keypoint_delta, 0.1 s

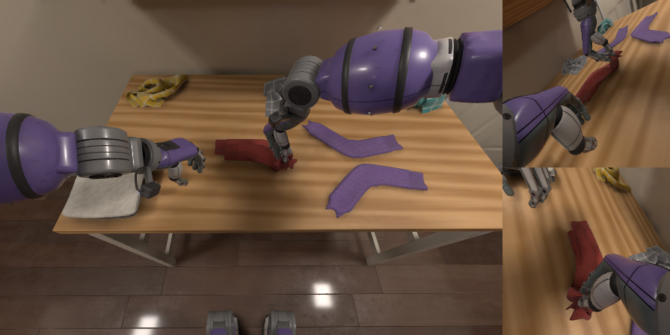R 84 453 327, 28 89 -36, -53 46 71, 0, tips 15 36 126, 22 52 126, 4 51 127, -13 47 122. L -151 446 266, 0 100 1, -57 1 -82, 32, tips 15 -23 124, 21 -70 125, 4 -70 125, -13 -70 121. Base. Head 0 57. Camera 1308, 0 84 54, 100 0 0

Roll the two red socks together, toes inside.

R495503507506493492506495491t501518494i499491496m500494497r500500500 L500500500t500500500i500500500m500500500 B500500500
